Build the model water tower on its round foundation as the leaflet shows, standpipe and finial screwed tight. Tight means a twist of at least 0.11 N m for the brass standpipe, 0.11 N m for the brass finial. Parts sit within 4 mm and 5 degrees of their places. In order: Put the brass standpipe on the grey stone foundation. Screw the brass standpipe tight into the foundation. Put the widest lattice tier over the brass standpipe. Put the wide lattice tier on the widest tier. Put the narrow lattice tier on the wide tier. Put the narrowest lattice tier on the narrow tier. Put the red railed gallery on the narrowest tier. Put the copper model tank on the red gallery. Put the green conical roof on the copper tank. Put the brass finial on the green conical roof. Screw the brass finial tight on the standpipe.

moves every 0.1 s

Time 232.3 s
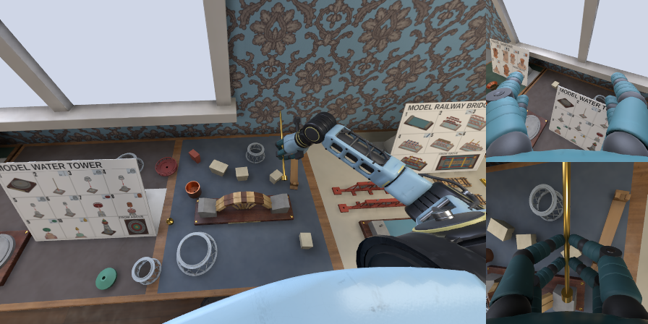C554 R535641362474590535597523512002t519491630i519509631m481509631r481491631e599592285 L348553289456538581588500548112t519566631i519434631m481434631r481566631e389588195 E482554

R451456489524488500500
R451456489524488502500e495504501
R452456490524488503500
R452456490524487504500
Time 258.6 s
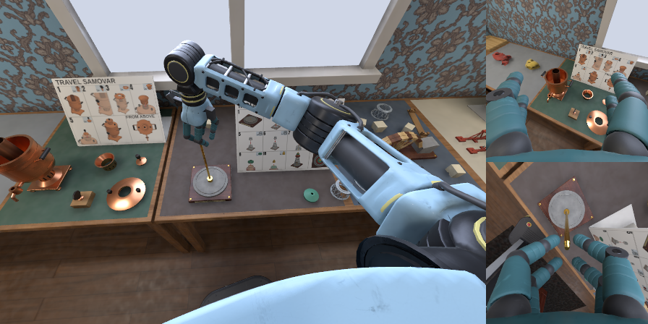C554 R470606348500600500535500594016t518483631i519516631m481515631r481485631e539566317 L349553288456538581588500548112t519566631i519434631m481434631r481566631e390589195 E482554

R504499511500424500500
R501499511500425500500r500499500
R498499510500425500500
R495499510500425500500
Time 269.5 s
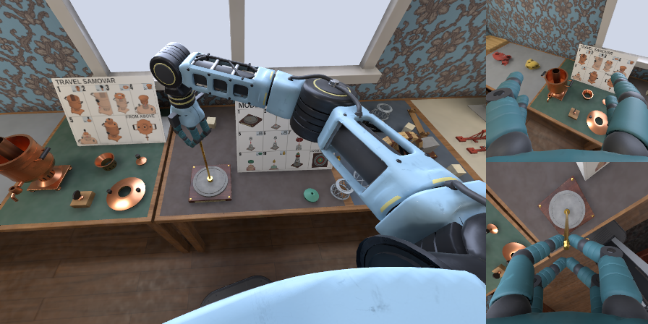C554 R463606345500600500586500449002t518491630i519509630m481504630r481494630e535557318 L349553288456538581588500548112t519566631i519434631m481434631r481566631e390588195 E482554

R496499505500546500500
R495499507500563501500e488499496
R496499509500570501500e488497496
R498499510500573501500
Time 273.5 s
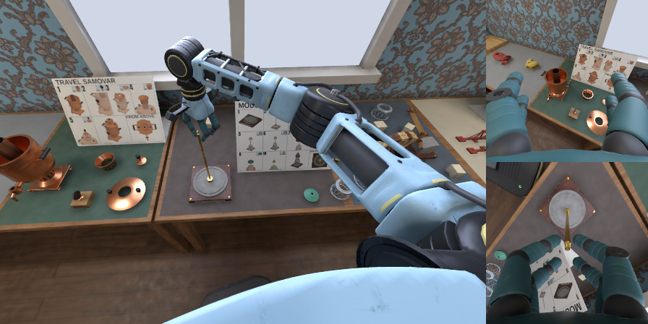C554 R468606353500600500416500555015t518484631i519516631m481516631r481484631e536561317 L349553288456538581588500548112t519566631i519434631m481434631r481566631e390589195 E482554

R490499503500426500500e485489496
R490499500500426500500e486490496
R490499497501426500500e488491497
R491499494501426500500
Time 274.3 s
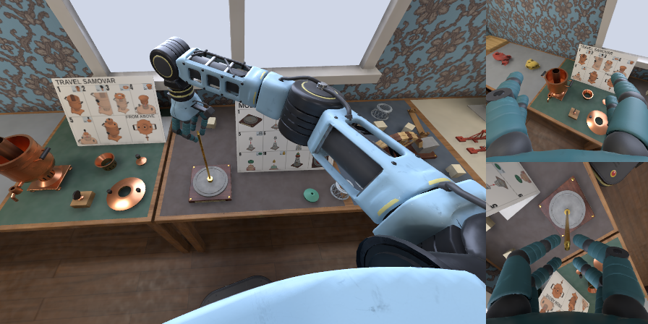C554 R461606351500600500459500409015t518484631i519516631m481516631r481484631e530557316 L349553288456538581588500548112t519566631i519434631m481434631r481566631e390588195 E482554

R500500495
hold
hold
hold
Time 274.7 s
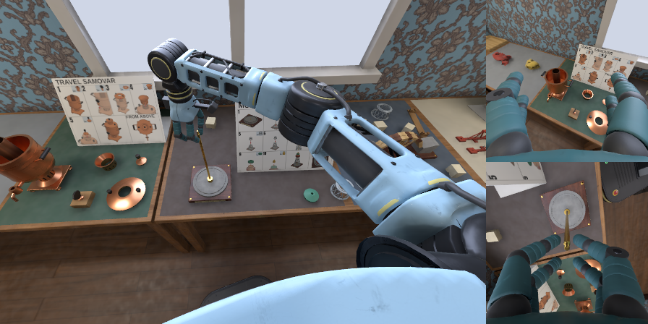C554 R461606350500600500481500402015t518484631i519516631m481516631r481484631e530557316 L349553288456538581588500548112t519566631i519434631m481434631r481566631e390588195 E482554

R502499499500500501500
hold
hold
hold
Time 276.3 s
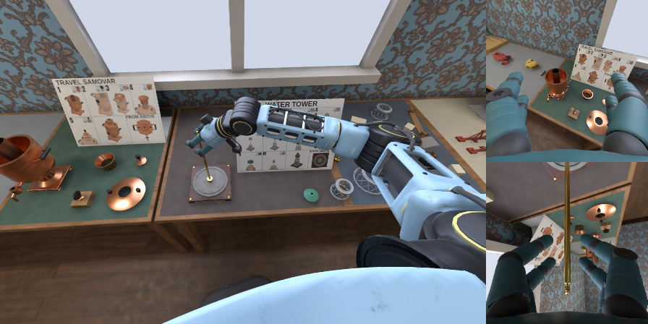C554 R463618350430566527465500406034t518474631i519525631m481525631r481475631e575580311 L349553289456538581588500548112t519566631i519434631m481434631r481566631e390589195 E482554

R503563498502499506500
R502568499
R501569499
R501569498
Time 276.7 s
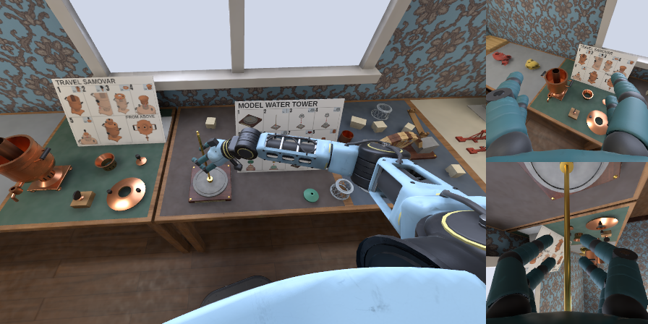C554 R464638350428564526465500406034t518474631i519525631m481525631r481475631e574586308 L349553289456538581588500548112t519566631i519434631m481434631r481566631e390589195 E482554

R502569498
R502567499
R502557499
R502544499
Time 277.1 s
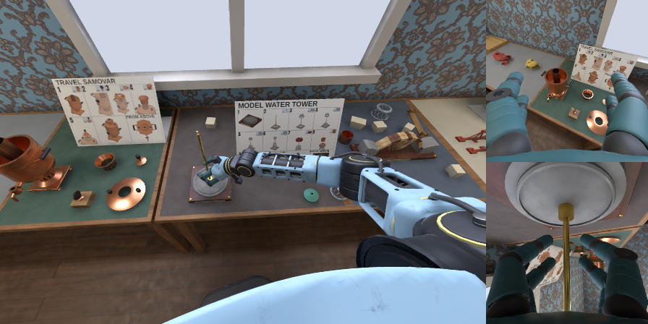C554 R463659350427564526466500406034t518474631i519525631m481525631r481475631e568593305 L349553289456538581588500548112t519566631i519434631m481434631r481566631e390589195 E482554

R502530500
R502520500
R502511500
hold
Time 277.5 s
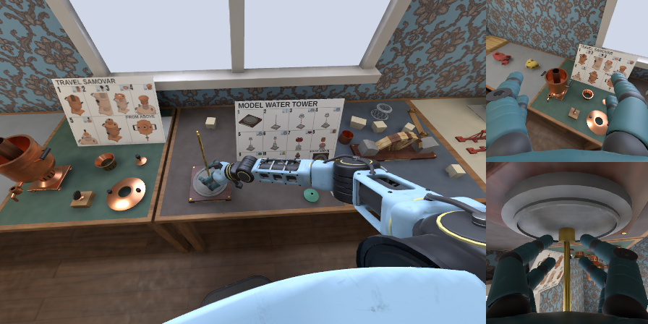C554 R464666350428564527465500406034t518474631i519525631m481525631r481475631e564595304 L349553289456538581588500548112t519566631i519434631m481434631r481566631e390589195 E482554

hold
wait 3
R500500499
hold
hold
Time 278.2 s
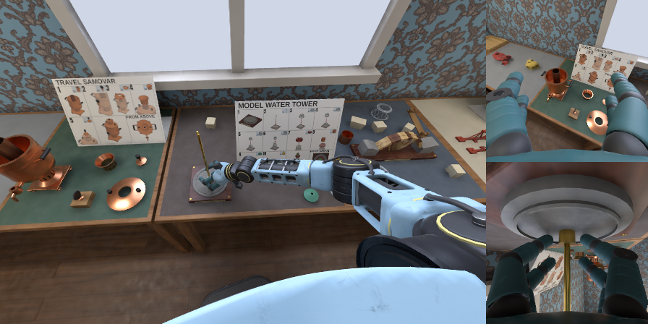C554 R464666350428564527465500406034t518474631i519525631m481525631r481475631e563595304 L349553289456538581588500548112t519566631i519434631m481434631r481566631e390589195 E482554

R500499499
hold
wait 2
Rt500504500i500496500m500495500r500504500
hold
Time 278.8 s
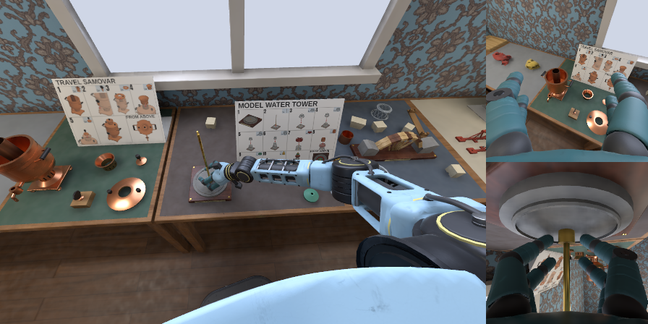C554 R463666350428564527465500406032t518476631i519524631m481523631r481477631e563595304 L349553289456538581588500548112t519566631i519434631m481434631r481566631e390589195 E482554

Rm500495500r500504500
Rt500504500i500496500m500495500r500504500
Rt500504500i500496500m500495500r500504500
Rm500495500r500504500
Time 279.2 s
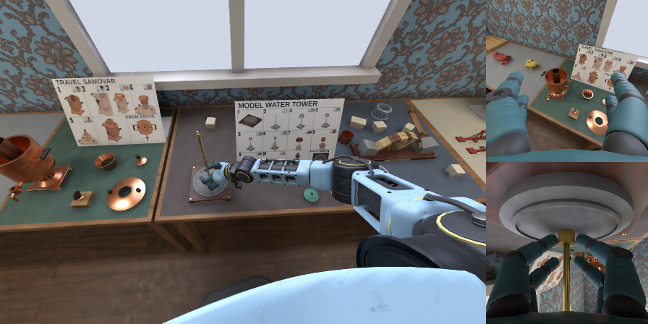C554 R463666350428564527465500406022t518481631i519519631m481518631r481481631e563595304 L349553289456538581588500548112t519566631i519434631m481434631r481566631e390589195 E482554

Rt500504500i500496500m500495500r500504500
Rt500504500i500496500m500495500r500504500
Rt500499500m500495500r500504500
Ri500501500m500495500r500504500
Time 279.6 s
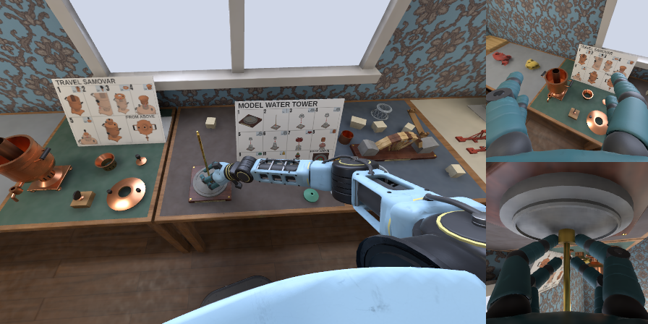C554 R463666350428564527465500406020t518482631i519518631m481512631r481485631e563595304 L349553289456538581588500548112t519566631i519434631m481434631r481566631e390589195 E482554

Rm500495500r500504500
Rm500495500r500504500
Rm500495500r500499500
Ri500499500m500499500r500499500
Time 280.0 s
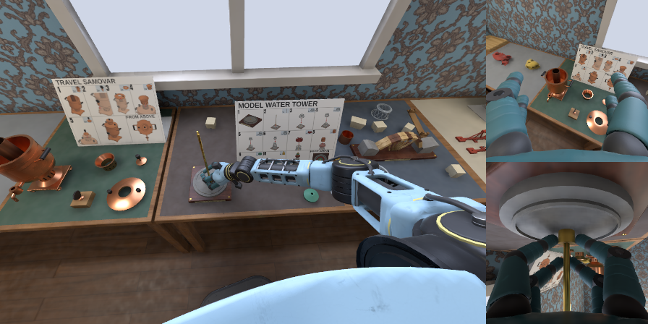C554 R463666350428564527465500406022t518481631i519519631m481507631r481488631e563595304 L349553289456538581588500548112t519566631i519434631m481434631r481566631e390589195 E482554

Rt500510497i500484495m500486493r500514494
Rt500504500i500496500m500497500r500504500
Rt500499501i500501501
Ri500502500r500502501
Rr500504501
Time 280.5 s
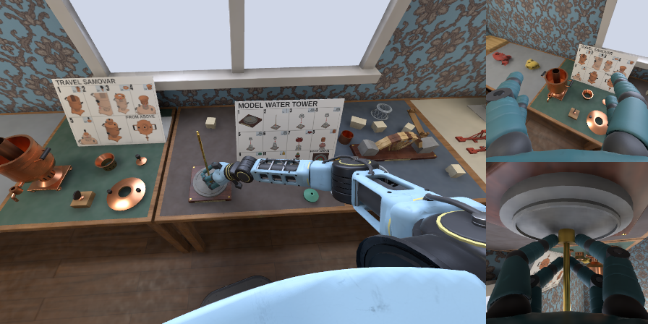C554 R463666350428564527465500406021t518481631i519518631m481505632r481491631e563595304 L349553289456538581588500548112t519566631i519434631m481434631r481566631e390589195 E482554

Rr500505500
Rt500505498i500493498m500493497r500506497
Rt500515494i500478491m500478487r500520488
Rt500524489i500466482m500466476r500531478
Rt500525487i500463477m500464471r500535474
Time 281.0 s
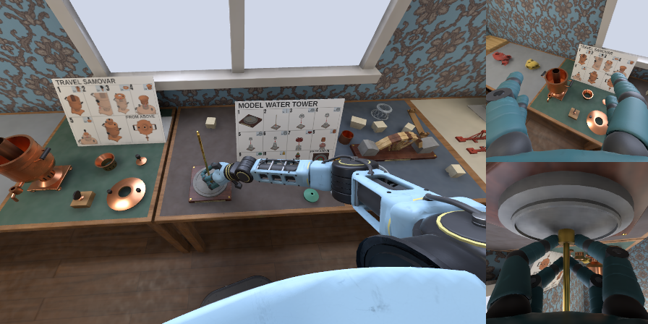C554 R463666350428564527465500406015t518484630i519515630m481503631r481493630e563595304 L349553289456538581588500548112t519566631i519434631m481434631r481566631e390589195 E482554

R502499498500502500500m500465472
R501499497500508500500
R502499497500516500500
R502499498500522500500i500465478r500534475
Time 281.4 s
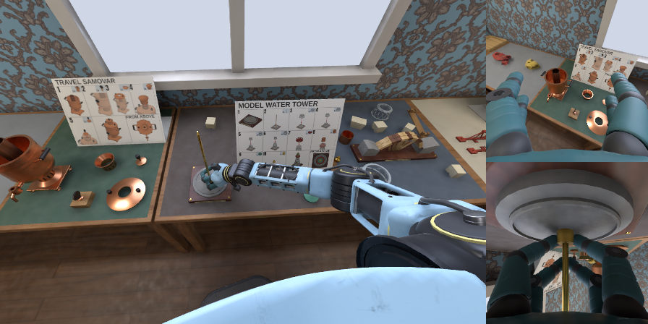C554 R463666349432564536453500412014t518483630i519513630m481503631r481494630e563602296 L349553288456538581588500548112t519566631i519434631m481434631r481566631e390589194 E482554

R503499499500525500500
R504499499500527500500i500468480
R504499499500527500500
R505499498500527500500
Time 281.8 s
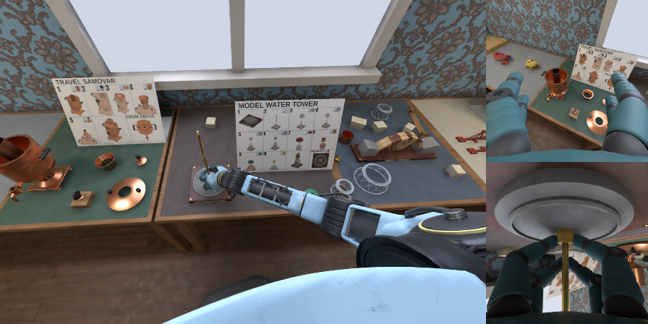C554 R463666351443564551433500426013t518483630i519513630m481503631r481494630e560610286 L349553288456538581588500548112t519566631i519434631m481434631r481566631e390589194 E482554

R505499498500527500500
R505499497500528500500
R504499497500526500500
R504499497501519500500
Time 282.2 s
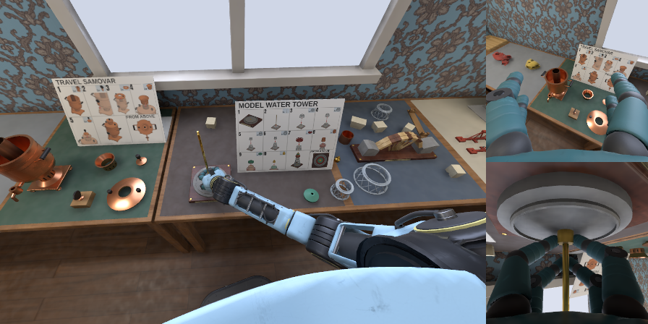C554 R464666351460564565414499448014t518483630i519513630m481503631r481494630e551615276 L349553288456538581588500548112t519566631i519434631m481434631r481566631e390589195 E482554

hold
hold
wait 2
R501499499500500500500
hold
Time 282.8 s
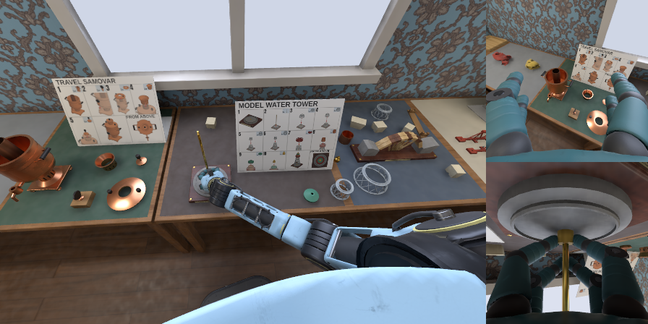C554 R464666351464564568412500453014t518483630i519513630m481503631r481494630e548615273 L349553289456538581588500548112t519566631i519434631m481434631r481566631e390589195 E482554

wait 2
R501499499500500500500
hold
Rm500466472r500533475
Rm500467472r500532475
Rt501524488i500469481m500469474r500530476
Rt501512496i500484493m500485490r500514491
Rt500499500i500501500m500504500r500496500
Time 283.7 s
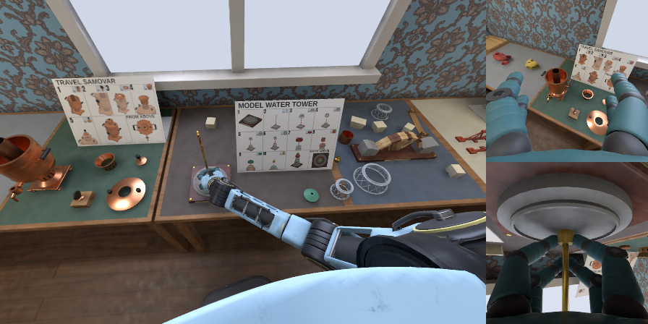C554 R464666351463564568412500452014t518483630i519513630m481503630r481493630e548615273 L349553289456538581588500548112t519566631i519434631m481434631r481566631e390589195 E482554

Rt500498500i500502500m500507501r500494501
Rt500496500i500504500m500509501r500492501
Rt500489500i500512501m500520501r500481501
Rt500487500i500513500m500520500
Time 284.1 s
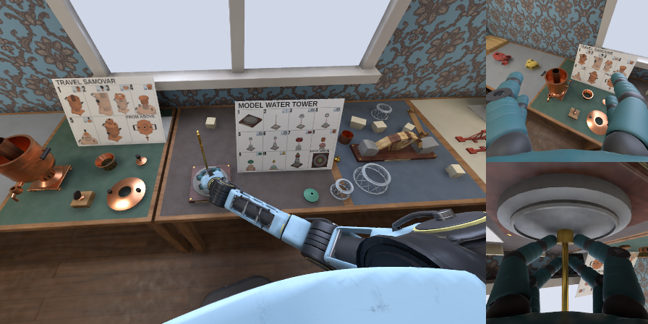C554 R464666351463564568412500452024t518478631i519518630m481512631r481485631e547615273 L349553289456538581588500548112t519566631i519434631m481434631r481566631e390589195 E482554

Rt501493500i500508501m500516500r500487500
Rt501501500r500495500
Rm500503500
hold
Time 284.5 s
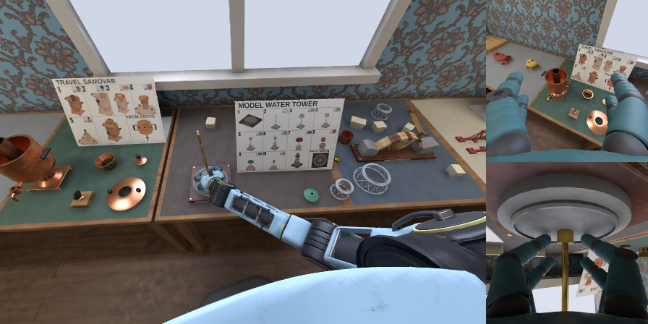C554 R464666351463564568412500453037t519472631i519526631m481527631r481473631e547615273 L349553289456538581588500548112t519566631i519434631m481434631r481566631e390589195 E482554

hold
Rm500499500r500501500
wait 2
R506496493499501500500t500499500i500502500m500501500r500499500
R510491485499502500500
R515486475
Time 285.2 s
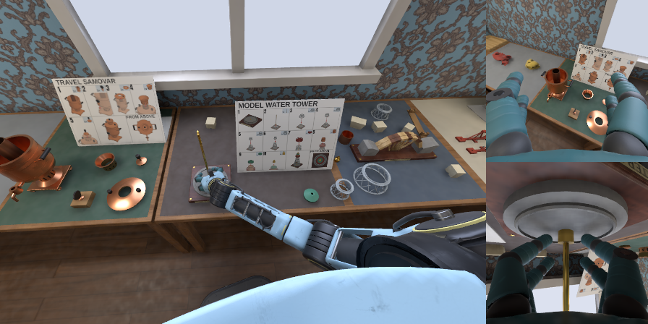C554 R465665349464564568412500453038t519473631i519527631m481527631r481473631e549616272 L349553289456538581588500548112t519566631i519434631m481434631r481566631e390589195 E482554

R518483468t500494500i500506500m500506500r500494500
R522480462499505503500t500482500i500518500m500517500r500483500
R527479458498511507500t500471500i500529500m500528500r500471500
R537480457495522513500t500467500i500534500m500534500r500466500
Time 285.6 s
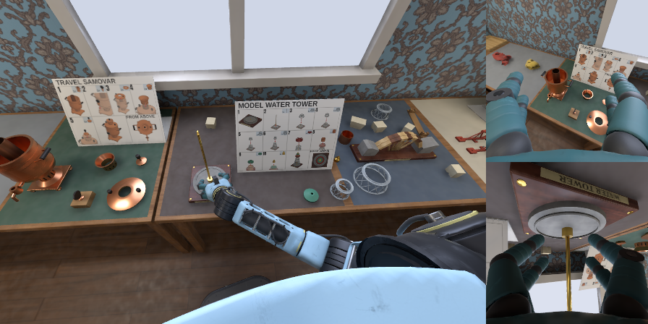C554 R472659337466564568409496458067t519458631i519540632m481540632r481460632e558618262 L349553289456538581588500548112t519566631i519434631m481434631r481566631e390589195 E482554

R548482457493530518500
R558484462493536522500
R565486469494538524500
R570488477495539526500
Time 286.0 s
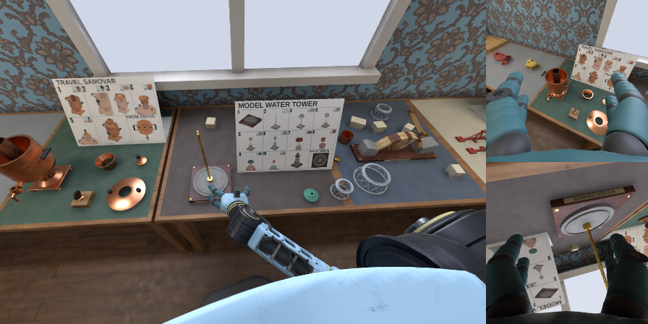C554 R493653324478564574405468500112t519434631i519566631m481566631r481434631e568616237 L349553289456538581588500548112t519566631i519434631m481434631r481566631e390589195 E482554

R573489483496539527500
R574489488497539527500
R575489492498538527500
R576489495500538528500
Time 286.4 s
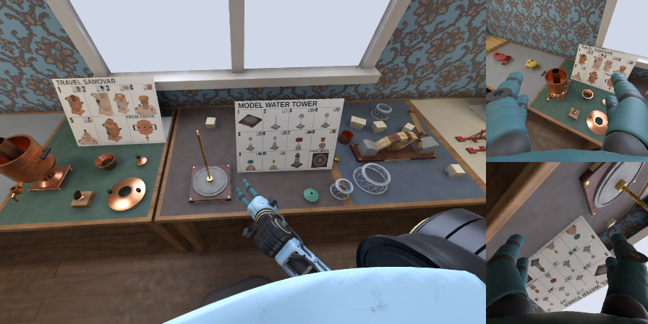C554 R514649320490563577425444536112t519434631i519566631m481566631r481434631e573610224 L349553289456538581588500548112t519566631i519434631m481434631r481566631e390589195 E482554

R576489498502537528500
R576490502503537529500
R576490504504536529500
R577491507505536529500
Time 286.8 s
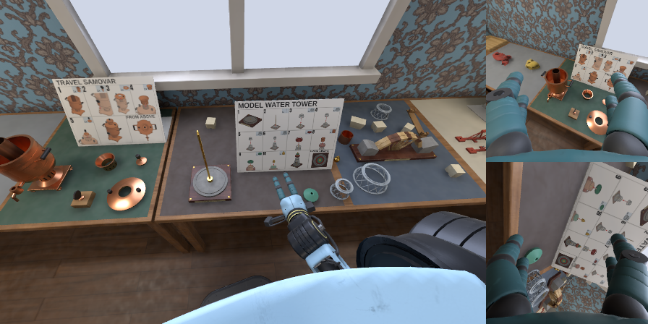C554 R539646321501561579468425558112t519434631i519566631m481566631r481434631e575601211 L348553289456538581588500548112t519566631i519434631m481434631r481566631e390589195 E482554

R577491509506536529500
R577492511507535530500
R576493513508535531500
R576494515509534531500
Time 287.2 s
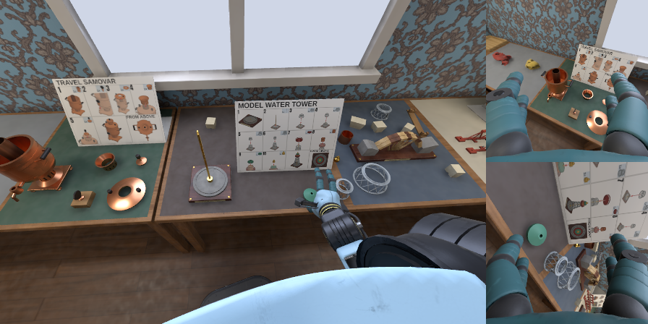C554 R565643325512559580520419556112t519434631i519566631m481566631r481434631e573598207 L348553289456538581588500548112t519566631i519434631m481434631r481566631e390589195 E482554

R575495517510534531500
R575497519511534531500e498515516
R574499520512534531500e499518522
R574501522513533531500
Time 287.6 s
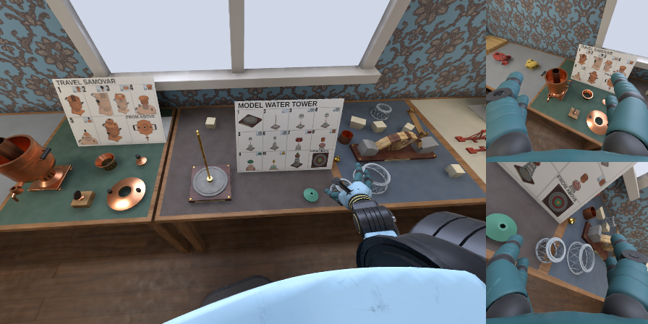C554 R589642332522556580565431531112t519434631i519566631m481566631r481434631e573602212 L348553289456538581588500548112t519566631i519434631m481434631r481566631e390589195 E482554

R573503524514532531500
R572507526514532531500
R570511528515532532500
R566517531515531532500
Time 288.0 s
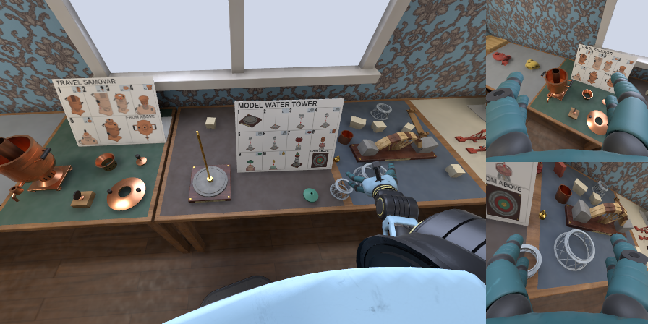C554 R613644341531554579591458493112t519434631i519566631m481566631r481434631e574610225 L348553289456538581588500548112t519566631i519434631m481434631r481566631e389589195 E482554

R561522532515530532500
R550524530514526528500
R538523524511521522500
R522516515507514514500
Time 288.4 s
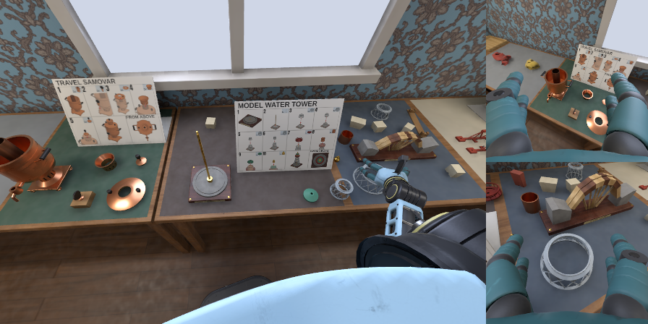C554 R631651351536553577592494461112t519434631i519566631m481566631r481434631e574615242 L348553289456538581588500548112t519566631i519434631m481434631r481566631e389589195 E482554

Re500502514
R503503501
hold
hold
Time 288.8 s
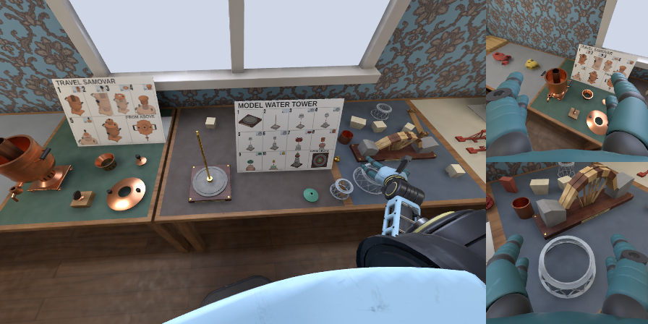C554 R634653353538553576589500455112t519434631i519566631m481566631r481434631e574616246 L348553289456538581588500548112t519566631i519434631m481434631r481566631e389589195 E482554

hold
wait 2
Rt500495498i500505498m500505498r500495498
Rt500485493i500515493m500514493r500486493
Rt500477486i500523486m500523486r500477486
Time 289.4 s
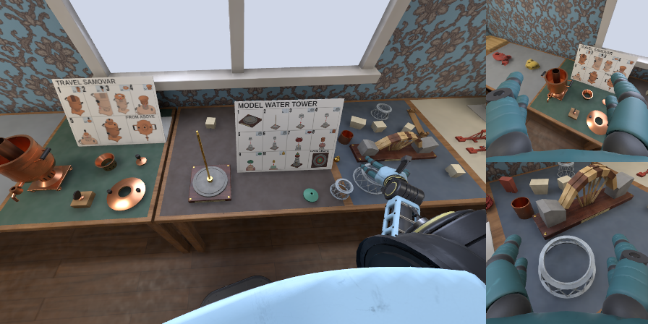C554 R634653353538553576589500455112t519429629i519570630m481570630r481430630e574616246 L348553289456538581588500548112t519566631i519434631m481434631r481566631e389589195 E482554

Rt500477484i500524483m500524483r500476483
Rt500484487i500517486
Rt500492493
hold
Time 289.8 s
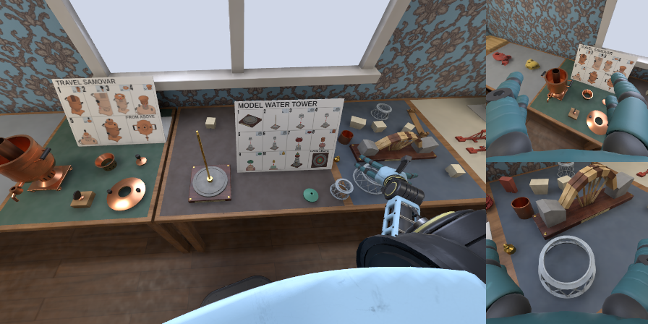C554 R634654353538553576589500455112t519408615i519591615m481592615r481408615e574616246 L348553289456538581588500548112t519566631i519434631m481434631r481566631e389589195 E482554

Rm500502498
R501501500t500506504i500493504m500493504r500507504
R503507505t500513508i500487508m500487508r500513508
R505514510t500513508i500487508m500487508r500513508
R506520511t500512508i500488508m500487508r500513508
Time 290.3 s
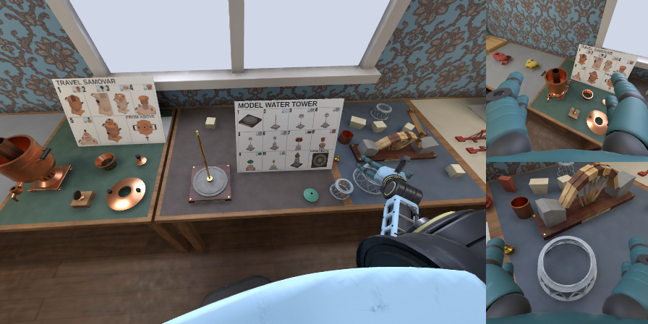C554 R635656354538553576589500455112t519418621i519581622m481582621r481418621e575616248 L348553289456538581588500548112t519566631i519434631m481434631r481566631e389589195 E482554

R506521509t500502501i500496502m500496502r500504502
R504521507t500511505i500482507m500481508r500518508
R504519506t500510506i500495504m500491506r500509506
R502514504t500511507i500491506m500491506r500509506
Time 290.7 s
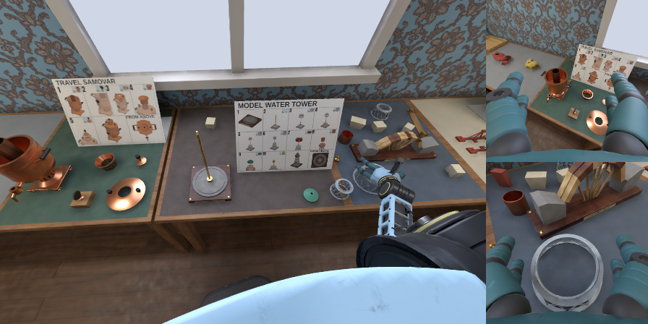C554 R636663357538553576589500455112t519429627i519569628m481569628r481431628e577615252 L348553289456538581588500548112t519566631i519434631m481434631r481566631e389589195 E482554

Rt500511505i500486506m500487506r500514506
Rt500520506i500467508m500470507r500531507
Rt500506500i500494500m500497500r500503500
R501500499t500509498i500495497m500501499r500498499
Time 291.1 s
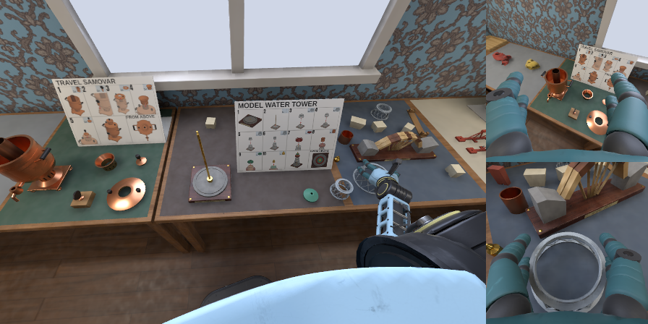C554 R636664358538553576589500455087t519445634i519549635m481563632r481438632e577615254 L348553289456538581588500548112t519566631i519434631m481434631r481566631e390589195 E482554

Rt500504498i500502496
Rt500503500i500501499m500495502r500504502
Rt500504502i500491502m500481504r500518504
Rt500514502i500474502m500464504r500536504
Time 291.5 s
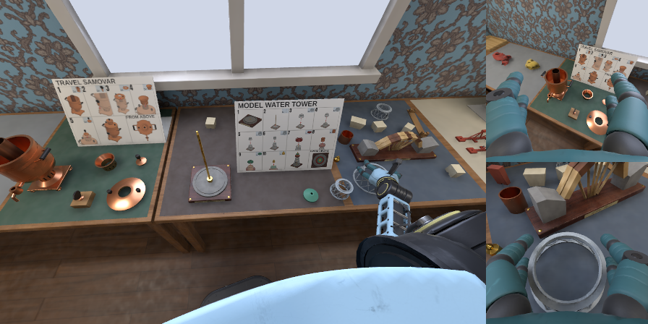C554 R636665358538553576589500455088t519448632i519552632m481563631r481436632e577615253 L348553289456538581588500548112t519566631i519434631m481434631r481566631e389589195 E482554

Rt500526500i500457497m500449500r500552500
Rm500449500r500550500
Rr500549499
Rt500481498i500531499m500487499r500512498
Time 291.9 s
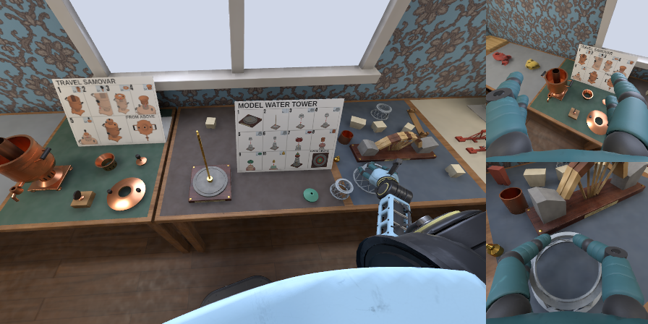C554 R636664358538553576589501455024t519473632i519513631m481561632r481440632e577615253 L348553289456538581588500548112t519566631i519434631m481434631r481566631e390589195 E482554

Rm500484499r500514498
Rm500482498r500516498
Rm500480499r500518499
Ri500506499m500478500r500520500
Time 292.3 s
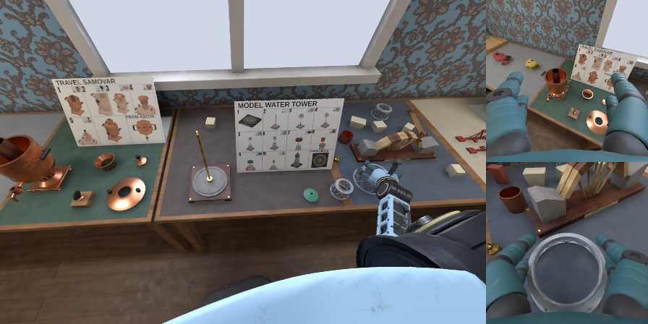C554 R636665358538553576589500455080t519451631i519548632m481560628r481440628e577615253 L348553289456538581588500548112t519566631i519434631m481434631r481566631e389588195 E482554

Rm500477501r500522501
Rm500475502r500525502
Rm500474502r500527503
Rm500472502r500529503
Rm500470502r500531503
Rm500469503r500534503
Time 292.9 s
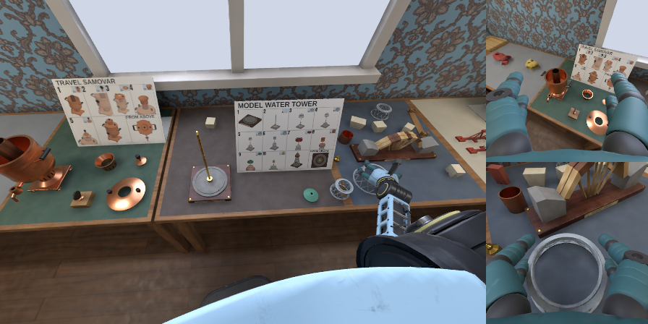C554 R636665358538553576589500455083t519450631i519549631m481559627r481440627e577615253 L348553289456538581588500548112t519566631i519434631m481434631r481566631e389588195 E482554

Rm500467503r500536503
R500495499m500465503r500538503
R500487499m500462502r500539502
R499475499500499500500m500460502r500541502
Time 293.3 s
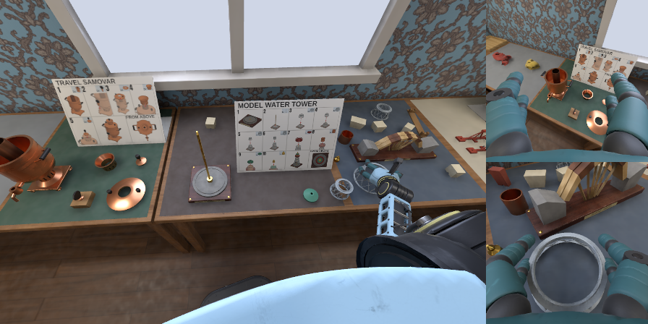C554 R636663358538553576589500455083t519450631i519549631m481560629r481440629e577615253 L348553289456538581588500548112t519566631i519434631m481434631r481566631e389588195 E482554

R498463499500497500500m500458501r500543500
R493453497501492500500m500456501r500545500
R483447496501485500500m500455500r500547499
R469447495500479500500m500453499r500548498
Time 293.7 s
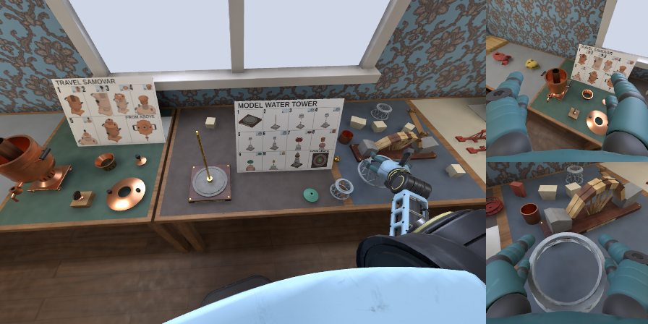C554 R633647357530553580594500465083t519450631i519549631m481560629r481441629e580614247 L348553289456538581588500548112t519566631i519434631m481434631r481566631e389589195 E482554

R456452496500476500500m500451498r500550497
R447458496500475500500m500449497r500551496e526481471
R442463497500476501500m500448497r500552496e522482476
R440466497500477501500m500448496
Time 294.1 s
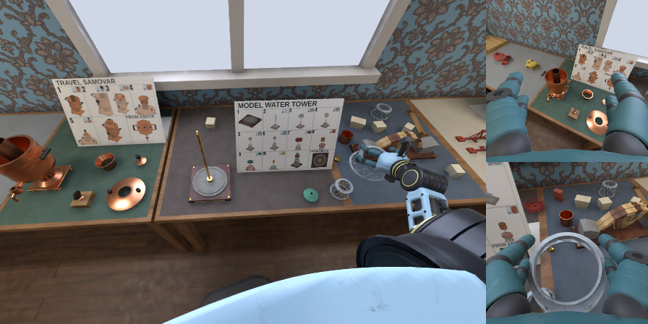C554 R615633356508553584600500491083t519450631i519549631m481559629r481441629e588609237 L348553289456538581588500548112t519566631i519434631m481434631r481566631e389589195 E482554

R439469498500478501500
R438470498501479500500
R438471499500480500500
R438470500500481500500
